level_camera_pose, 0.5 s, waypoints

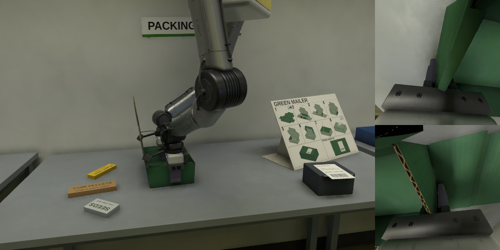R -120 421 1145, 0 100 0, -21 0 98, 7. L -57 416 907, 0 100 0, -20 0 98, 11. Base. Camera 1245, -1 24 97, 100 3 0
R470605536500600500479500598007 L486604477500600500480500598011 B500500500

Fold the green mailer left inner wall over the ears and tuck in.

R471605536500600500480500598009 L486605477500600501480499598008
